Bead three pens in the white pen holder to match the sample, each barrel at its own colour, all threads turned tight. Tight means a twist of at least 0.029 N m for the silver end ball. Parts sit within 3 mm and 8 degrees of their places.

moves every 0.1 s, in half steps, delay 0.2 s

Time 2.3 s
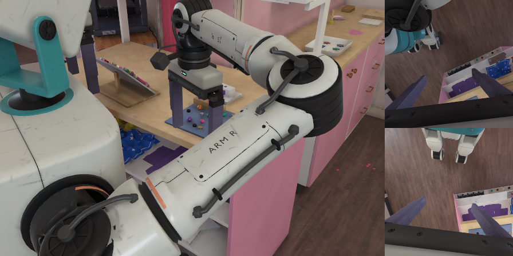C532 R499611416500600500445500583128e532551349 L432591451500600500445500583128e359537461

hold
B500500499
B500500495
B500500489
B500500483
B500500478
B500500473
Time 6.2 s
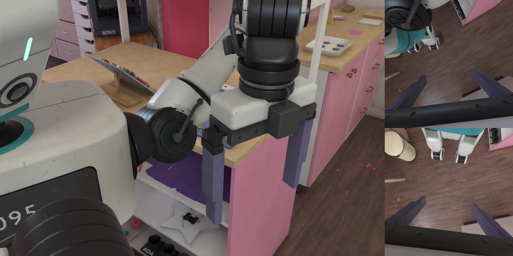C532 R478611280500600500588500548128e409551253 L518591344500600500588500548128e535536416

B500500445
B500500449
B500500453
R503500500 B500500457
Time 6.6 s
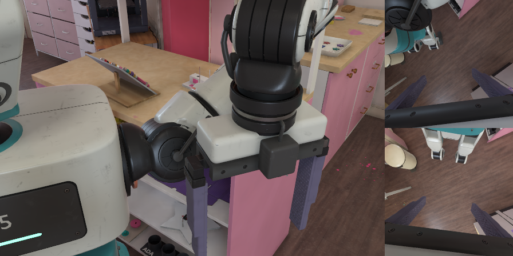C532 R463611272500600500595500531128e390551258 L514591327500600500595500531128e543536395

B500500462
B500500468
B500500473
L500500503 B500500478
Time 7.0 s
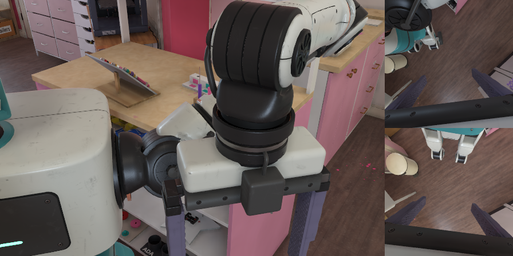C532 R452611268500600500598500518128e377551263 L509591315500600500598500518128e547537379

B500500483
B500500489
B500500494
B498500501
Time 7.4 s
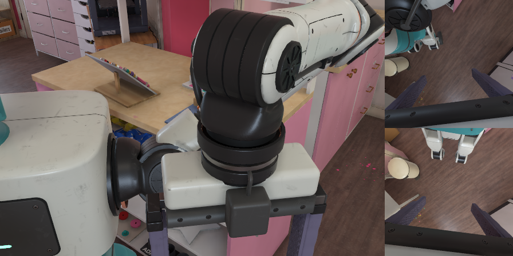C532 R445611266500600500599500511128e371551267 L506591310500600500599500511128e549537371

B492500510
B483500520
R502498504 B473499531
L501498506 B464499541
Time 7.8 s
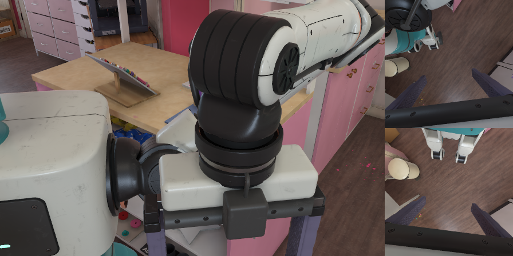C532 R446611267500600500599500511128e371551268 L506591311500600500599500511128e548537372

B457498550
L500500503 B451497557
R500500503 L500500503 B445497564
B440496570
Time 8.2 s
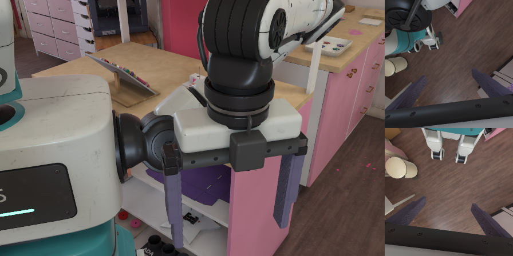C532 R454611285500600500597500523128e380551277 L509591336500600500597500523128e544537401

R500498503 B436496575
B434495578
B433495578
B433495578
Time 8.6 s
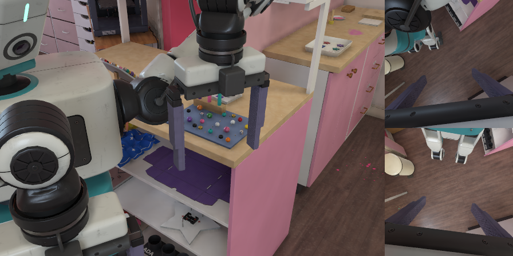C532 R464611318500600500590500543128e393551294 L507591380500600500590500543128e527537451

B435495577
B438495574
B442496569
B446497563
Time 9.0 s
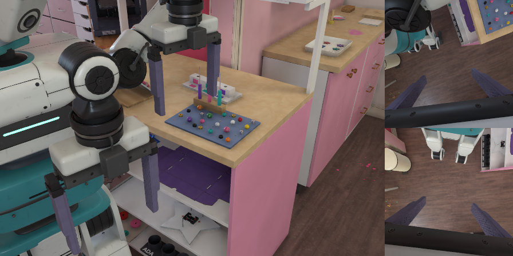C532 R465611357500600500577500563128e402551317 L492591427500600500578500563128e495537501

B452498556
B459498547
B468499538
R501502496 B476500529
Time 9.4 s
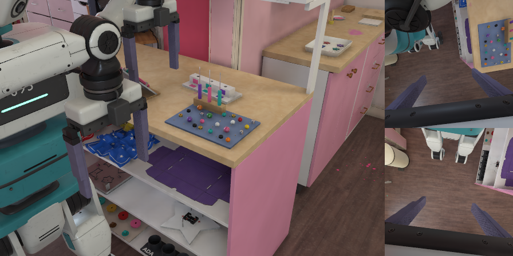C532 R460611388500600500564500577128e406551337 L473591462500600500564500577128e461537535

B485500518
L502500497 B493500508
hold
hold
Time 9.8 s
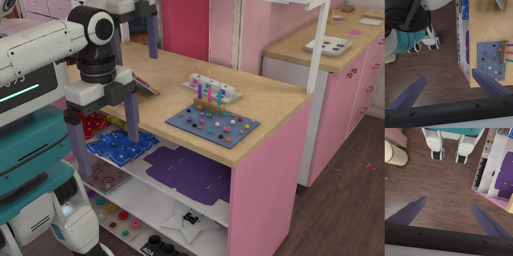C532 R455611403500600500556500583128e406551346 L461591477500600500556500583128e443537549

R500500500
hold
L500500500
hold
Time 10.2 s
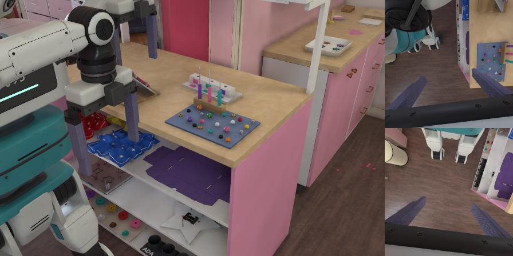C532 R455611402500600500556500583128e406551346 L461591477500600500556500583128e442537548

hold
hold
L506504515500496500476
L517510533498490499500
L531518557498482496500
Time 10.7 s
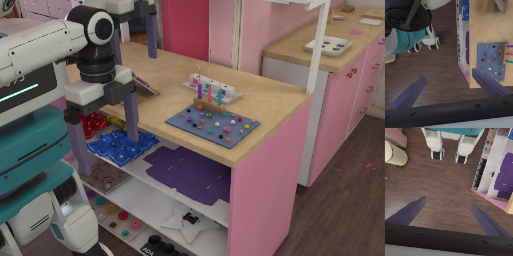C532 R455611403500600500556500583128e406551346 L461591477500600500556500583128e442537548

L542524576498476496500e504594546
L544526580498476496500e475574542
L541526580501476496500e431528533
L543524584502474494500e410500524
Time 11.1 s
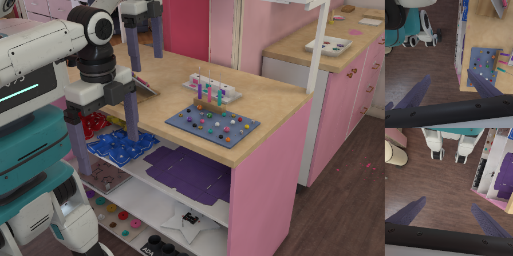C532 R455611403500600500556500583128e406551346 L469595491502600498543501590104e444552557

L547526592502472494500e418502517
L552528599501472493500e432508513
L552530599501472493500
L551528598502470494500
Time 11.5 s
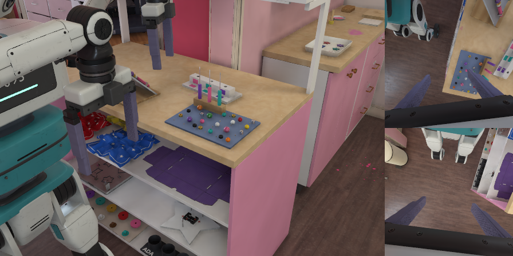C532 R455611403500600500556500583128e406551346 L479601509505600498525501597104e428557563

L552528599503470492500
L554528600502470491500
L551528600501472493500
L551528600503470492500
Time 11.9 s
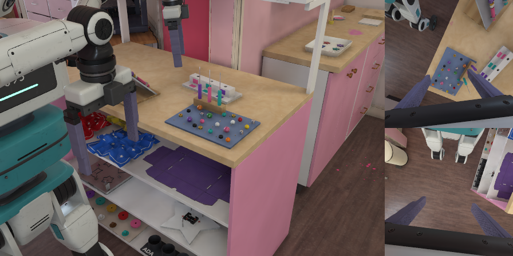C532 R455611403500600500556500583128e406551346 L490608530510600499504501600104e419559564

L551528600505470494500
L551528600503470492500
L551528600503470492500
L549532599503470492500
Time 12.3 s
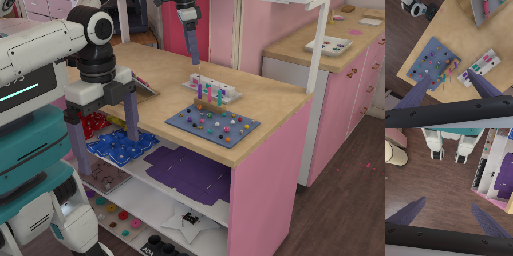C532 R455611403500600500556500583128e406551346 L501614551513599502482501598104e419560565

L549540596505470494500
L547550592505470494500
L543562584505470494500
L540570582506470492500
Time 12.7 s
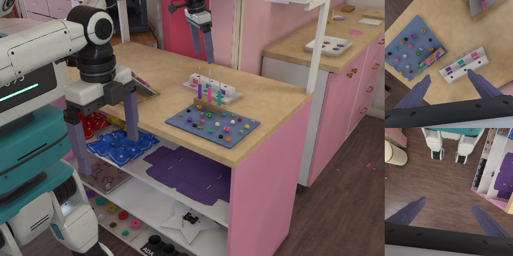C532 R455611403500600500556500583128e406551346 L512622572516598506461501592104e425561565

L540572579506472492500e541530499
L538572578505472494500
L537572577505472494500
L530560566506476495500
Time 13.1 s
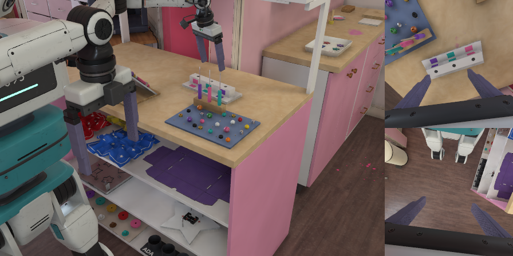C532 R455611403500600500556500583128e406551346 L521638588518598512442500582104e434566564

L522540547505482496500
L512522530504488498500
hold
hold
